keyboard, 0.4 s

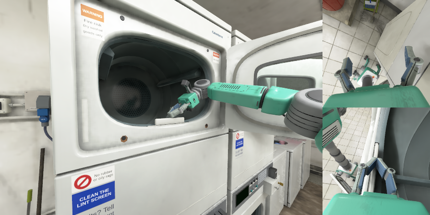R 40 45 437, -74 53 -42, -50 0 87, 0. L -486 468 265, -16 94 29, 37 -22 90, 116. Base. Head -17 2. Camera 1555, 0 4 100, 100 0 0

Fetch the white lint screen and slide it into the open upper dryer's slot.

R> d1 f11
